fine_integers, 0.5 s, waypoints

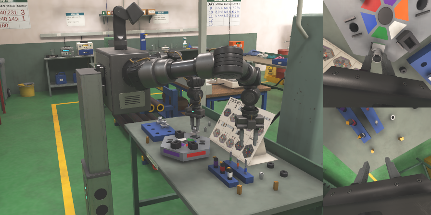R 470 -450 233, 0 0 -100, 92 -38 0, 44. L 497 99 121, 1 0 -100, -49 87 0, 24. Base. Camera -315 -1487 751, 34 90 -27, 93 -36 -2
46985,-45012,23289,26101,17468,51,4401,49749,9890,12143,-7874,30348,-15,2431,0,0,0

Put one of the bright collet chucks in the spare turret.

46969,-45030,23280,26103,17470,50,4401,49794,9876,9798,-7859,30329,-45,42,1,0,-4
